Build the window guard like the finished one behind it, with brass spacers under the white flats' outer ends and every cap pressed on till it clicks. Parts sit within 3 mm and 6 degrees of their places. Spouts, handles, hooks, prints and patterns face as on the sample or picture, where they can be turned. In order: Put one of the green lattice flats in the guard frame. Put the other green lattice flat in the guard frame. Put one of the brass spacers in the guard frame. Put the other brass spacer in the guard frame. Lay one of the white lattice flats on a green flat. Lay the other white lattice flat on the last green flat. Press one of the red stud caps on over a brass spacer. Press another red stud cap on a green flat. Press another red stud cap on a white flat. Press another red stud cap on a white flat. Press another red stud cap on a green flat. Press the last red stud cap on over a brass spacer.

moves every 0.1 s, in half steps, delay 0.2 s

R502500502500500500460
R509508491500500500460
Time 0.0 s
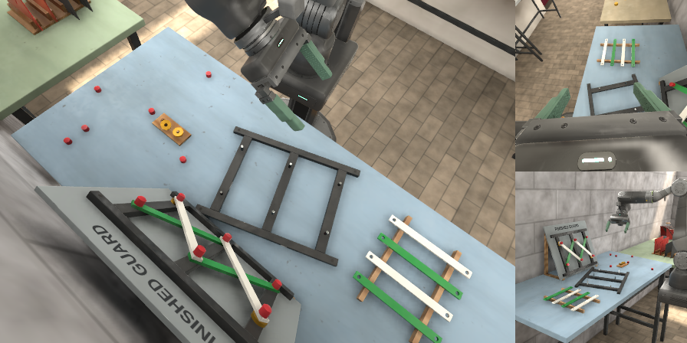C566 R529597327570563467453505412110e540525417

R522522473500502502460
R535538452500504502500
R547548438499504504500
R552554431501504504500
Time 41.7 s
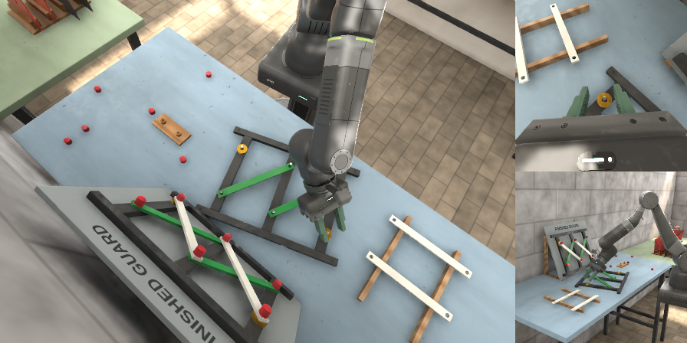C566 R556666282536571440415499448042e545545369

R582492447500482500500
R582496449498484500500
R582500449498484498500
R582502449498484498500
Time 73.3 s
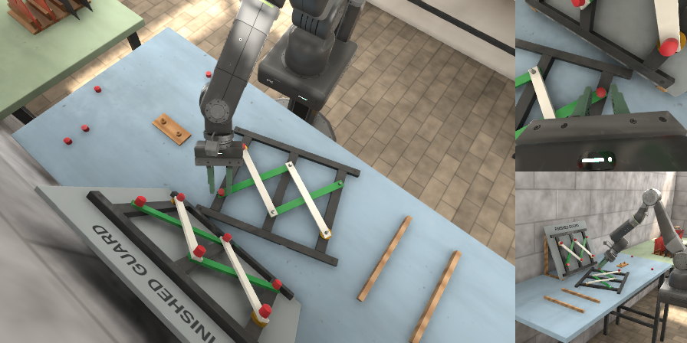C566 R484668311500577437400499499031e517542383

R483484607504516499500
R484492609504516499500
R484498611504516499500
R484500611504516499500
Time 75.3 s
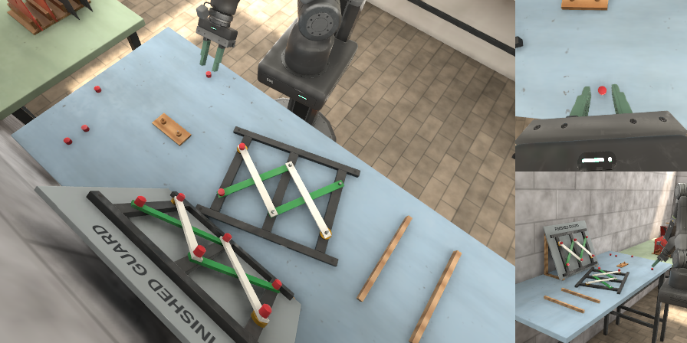C566 R470670414471582450414501551036e511531436

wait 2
R500500498
hold
R500500498
hold
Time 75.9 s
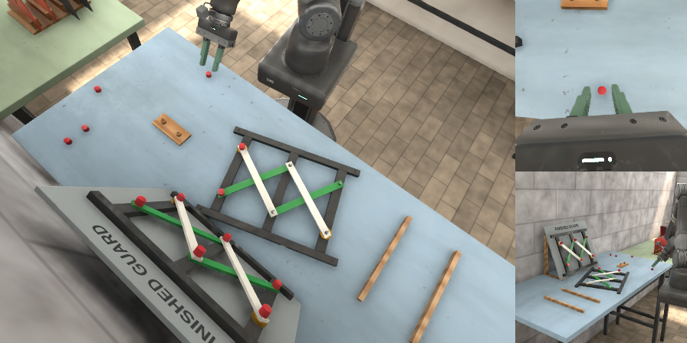C566 R469670414471582450414501551036e511531436

hold
R497514493502500502500
R493526489
R495528491
R499522496
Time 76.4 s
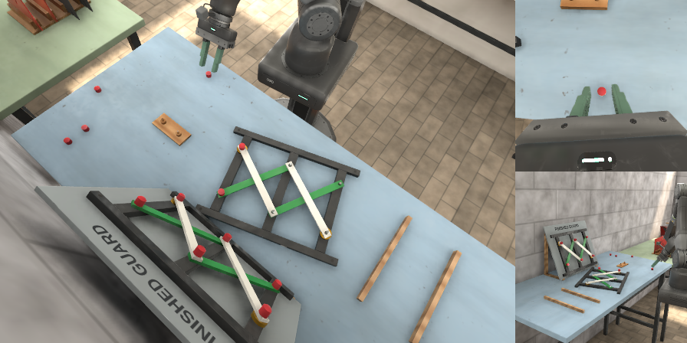C566 R469671414471582451414500551036e509532436

R502512498
hold
R502500500
R502500500500500500464
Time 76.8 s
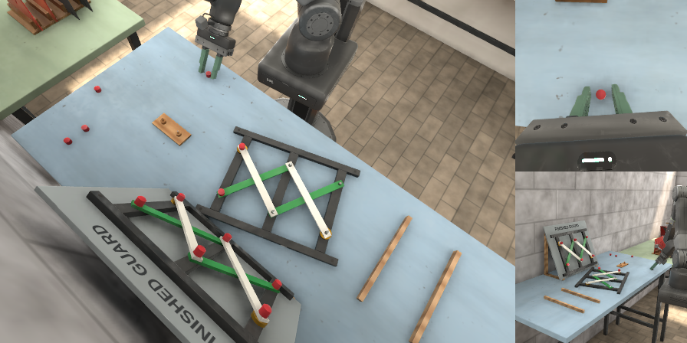C566 R468676412471582451414499551036e502535436

hold
hold
hold
hold
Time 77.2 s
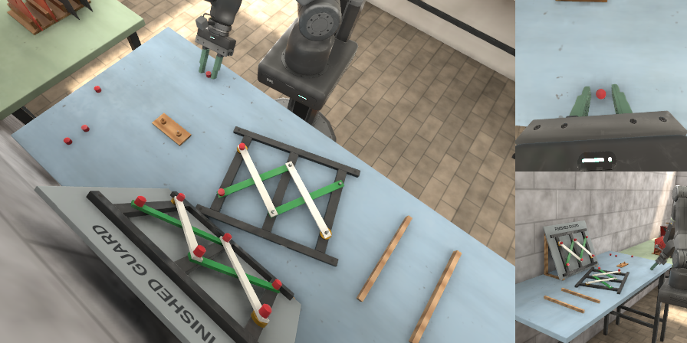C566 R468676413471582451414500551036e502535436

hold
hold
hold
R507476493500496500500
R515454482500488500500
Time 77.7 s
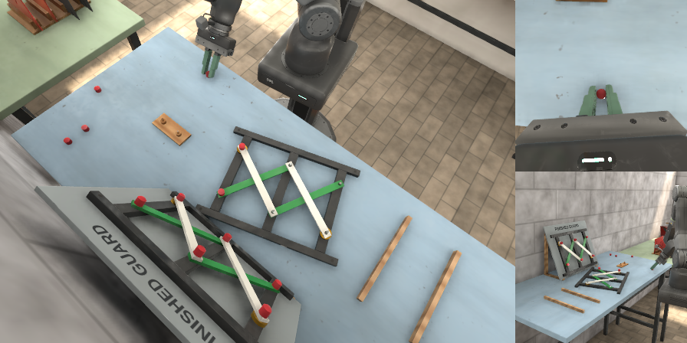C566 R468676412471582451414500551016e502535436

R534448456500480500500
R552454435500474500500
R562466422500472500500
R566478419500472500500
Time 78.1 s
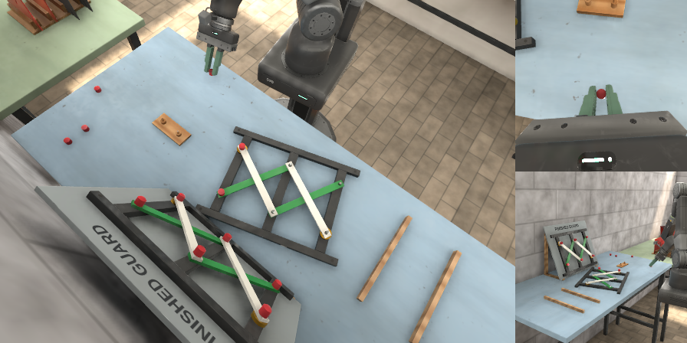C566 R473667406476582448409500541016e513530433

R566486417500472500500
R566492417498470500500
R566496417498470498500
R566498417498470498500
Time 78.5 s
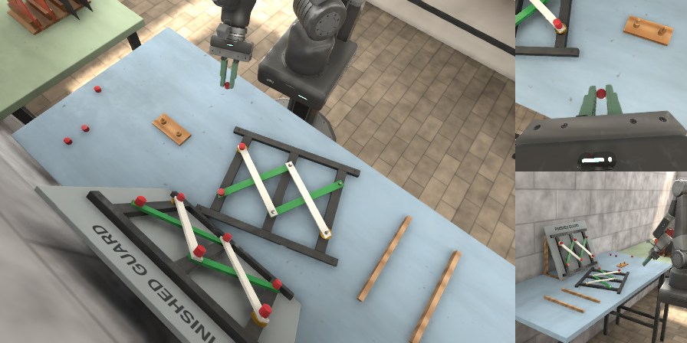C566 R487663388488583445402499521016e527526426

R566498417500470500500
R566498417500472500500
R566498417498472500500
R566500419498472498500
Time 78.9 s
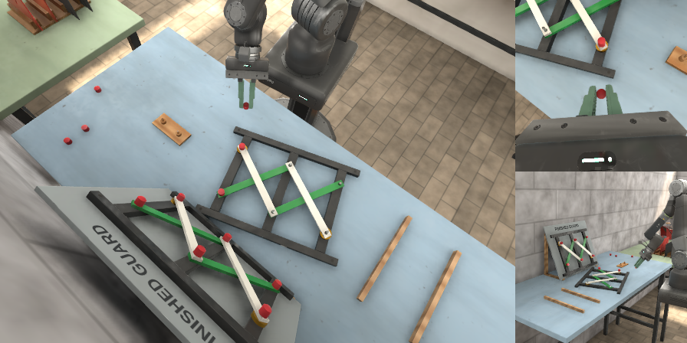C566 R502663370501583444400500498016e531526420

R566500419498472498500
R566500417498470500500
R564502416498470500500
R562508422498472500500
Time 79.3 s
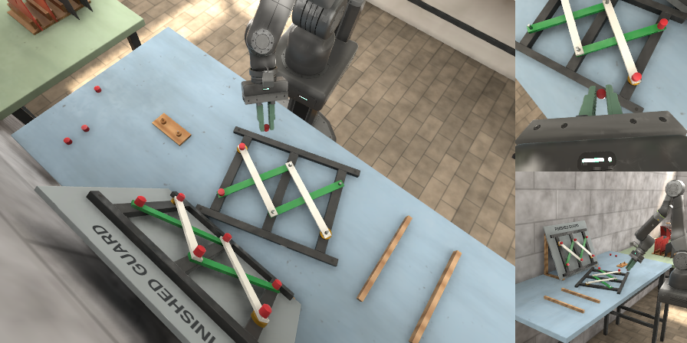C566 R516663352513582445403500477016e534527411

R551512437498478500500
R536514457500484498500
R517510478500492498500
R505504493
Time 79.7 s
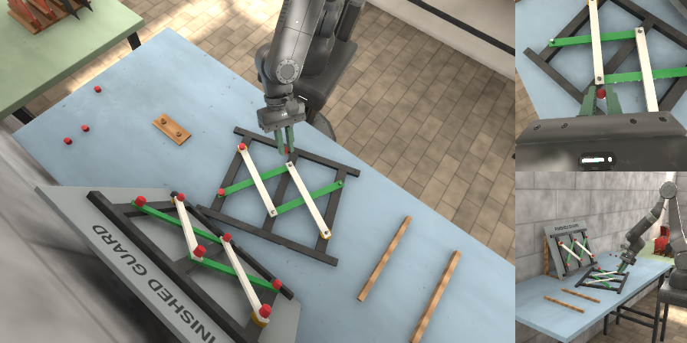C566 R529665337523582448409500459016e536530400

hold
hold
hold
hold
R498498502
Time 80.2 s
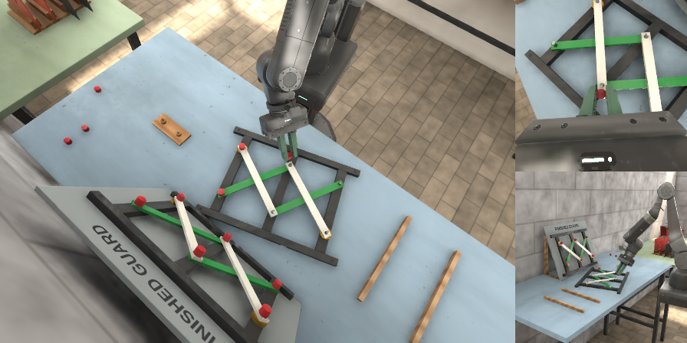C566 R530666335525582448410500457016e536531397

R497498504
hold
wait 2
R508500487
R514502474498500500500
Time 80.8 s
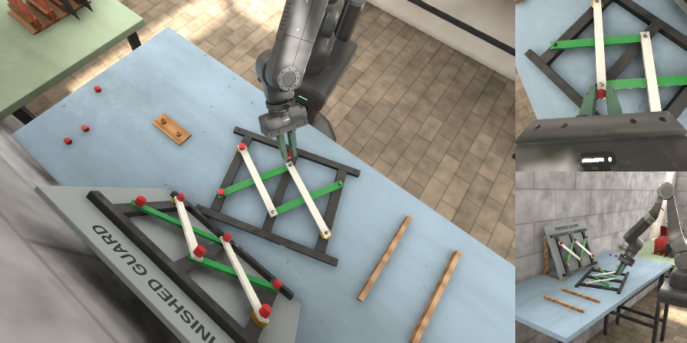C566 R530666335525582448410500457016e536531397

R511504477
R506504487
R503510496
R502518500
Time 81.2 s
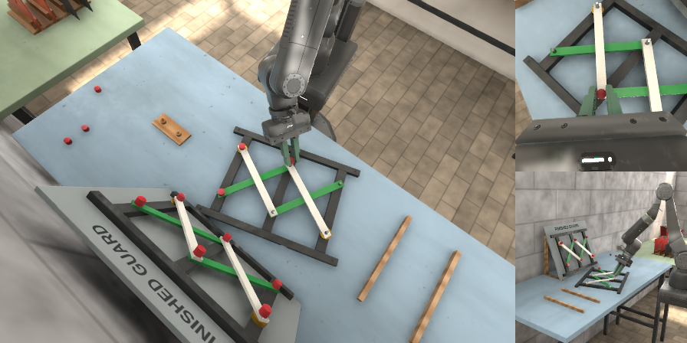C566 R532666331525582448409500457016e536532395

R500522500
R500520500
R500512500
hold
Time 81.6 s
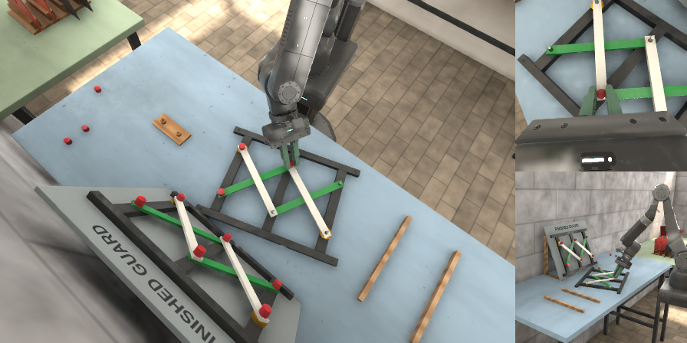C566 R532670330525582448410500457016e535534391

hold
R500506502
R500502502502500502514
hold
R500500502500500500500
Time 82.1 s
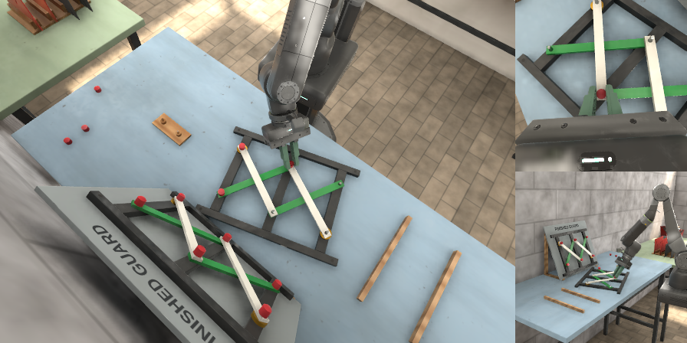C566 R532670330525581447410500457016e534534390

hold
hold
hold
R500496502
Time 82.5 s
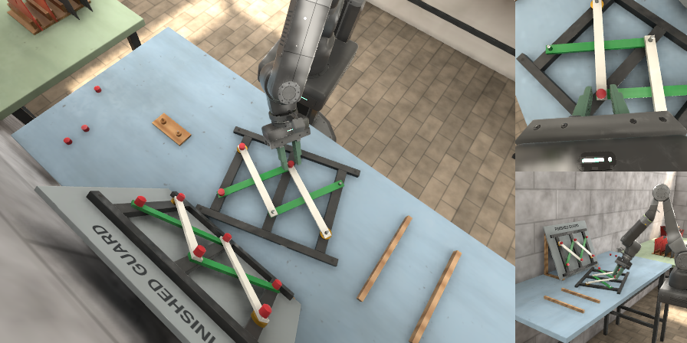C566 R532670330524582448410499457030e535534390

R490478503500502500500
R475460507498506500506
R443464514498514500500
R413478518498520500500
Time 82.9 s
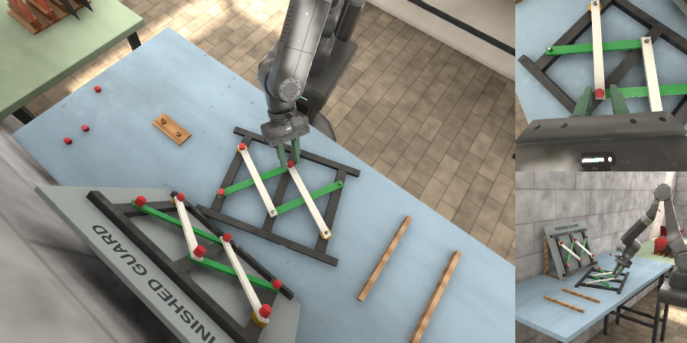C566 R530667330524582447409499458030e535533392

R396488520498522500500
R394496521498522500500
R394498519498522500500
R396500520500522500500
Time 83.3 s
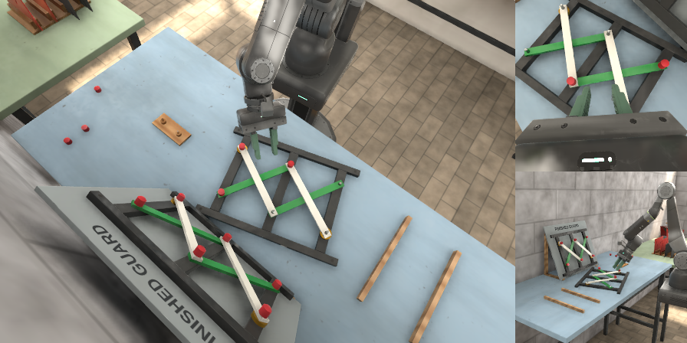C566 R511663334516581443404500472036e531531400

R396500522500522500500
R396500522498522500500
R396498520498522500500
R396500522498522502500
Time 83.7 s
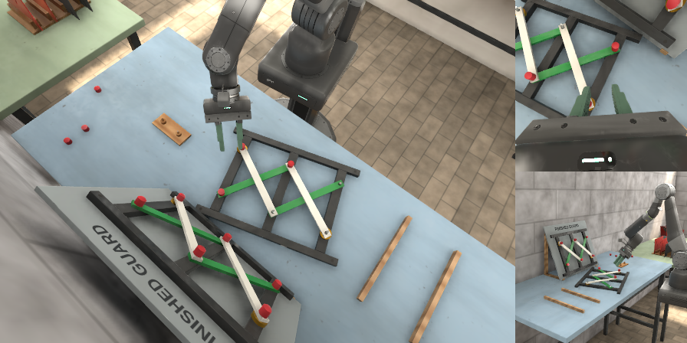C566 R488663339507580441401500488036e521533401

R398500522498522502500
R398500522498524502500
R396498522498524502500
R396498522498522502500
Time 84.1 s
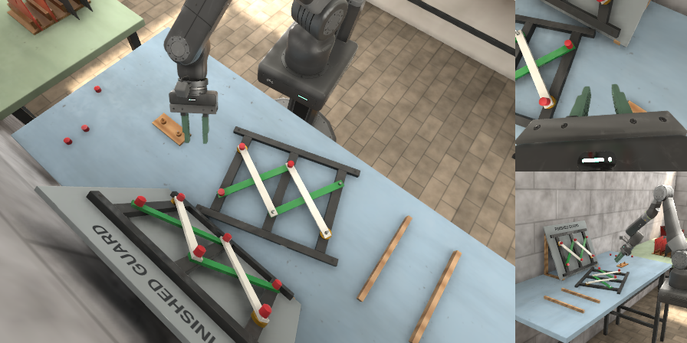C566 R465663344497579439400500505036e511536403

R398498522498522502500
R398500522498522500500
R398498522498522502500
R398498522498522502500
